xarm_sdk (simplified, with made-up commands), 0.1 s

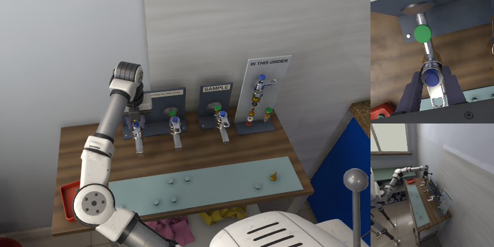R 788 69 126, 2 -1 -100, -17 -99 0, 30. Base. Camera 115 164 924, 60 -24 -76, -34 -94 3
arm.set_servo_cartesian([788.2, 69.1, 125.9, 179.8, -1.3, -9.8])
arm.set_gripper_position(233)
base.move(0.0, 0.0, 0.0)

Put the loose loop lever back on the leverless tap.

arm.set_servo_cartesian([788.4, 68.7, 107.4, 179.5, -0.1, -9.8])
arm.set_gripper_position(0)
base.move(-0.2, -0.1, 0.0)
